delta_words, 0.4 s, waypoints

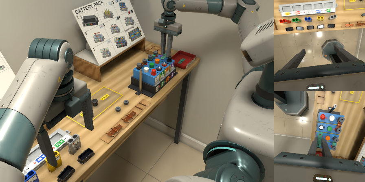R 149 630 1112, 0 100 -1, -81 1 59, 19. L -169 511 431, 0 100 0, 53 0 85, 128. Base. Camera 803, 0 62 79, 100 0 0

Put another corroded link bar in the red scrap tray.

R right 102 up 1 away 128 tipaway 0 close 18 L right 1 away 1 B500500500
